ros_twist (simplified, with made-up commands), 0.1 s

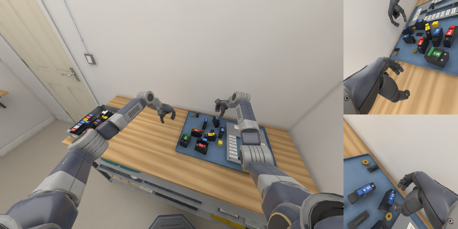R 706 -375 119, 0 0 -100, 100 -2 0, 43, tips 15 18 124, 24 76 125, 7 76 125, -10 40 66, -21 39 60. L 640 -5 138, 0 0 -100, -48 88 0, 53, tips 15 -13 124, 24 -80 125, 7 -81 126, -10 -41 66, -21 -39 59. Base. Head -3 43. Camera 118 -5 672, 73 -4 -68, -5 -100 0

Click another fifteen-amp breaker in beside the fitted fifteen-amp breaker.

right_twist: {linear: {x: -0.011, y: -0.003, z: -0.146}, angular: {x: 0.00, y: 0.00, z: 0.00}}
right_gripper: {position: 0.053}
right_thumb: {thumb_x: 0.000, thumb_y: 0.000, thumb_z: 0.000}
right_index: {index_x: 0.000, index_y: 0.000, index_z: 0.000}
right_middle: {middle_x: 0.000, middle_y: 0.000, middle_z: 0.000}
right_ring: {ring_x: 0.000, ring_y: 0.000, ring_z: 0.000}
right_little: {little_x: 0.000, little_y: 0.000, little_z: 0.000}
left_twist: {linear: {x: 0.000, y: 0.000, z: 0.000}, angular: {x: 0.00, y: 0.00, z: 0.00}}
left_gripper: {position: 0.053}
left_thumb: {thumb_x: 0.000, thumb_y: 0.000, thumb_z: 0.000}
left_index: {index_x: 0.000, index_y: 0.000, index_z: 0.000}
left_middle: {middle_x: 0.000, middle_y: 0.000, middle_z: 0.000}
left_ring: {ring_x: 0.000, ring_y: 0.000, ring_z: 0.000}
left_little: {little_x: 0.000, little_y: 0.000, little_z: 0.000}
cmd_vel: {linear: {x: 0.000, y: 0.000}, angular: {z: 0.00}}
head: {pan: 0.00, tilt: 0.00}
